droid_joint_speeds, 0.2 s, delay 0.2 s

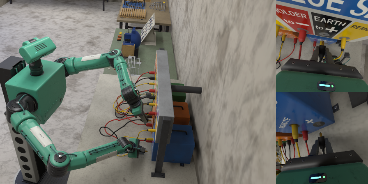R joints 78 32 -92 83 85 -35 47, 740 -50 40, 41 58 -70, 18 -80 -57, 21. L joints 110 9 -102 75 82 -80 79, 734 -9 260, 49 11 -87, 22 -98 0, 22. Torso joints 626. Base. Camera 927 -1177 1287, -17 80 -58, 97 25 7

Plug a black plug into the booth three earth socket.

[0.03, -0.05, -0.01, -0.15, 0.22, 0.02, -0.20, 1.00, -0.05, -0.04, -0.04, -0.16, -0.07, 0.07, -0.10, 1.00, 0.003, 0.000, 0.000, 0.00]
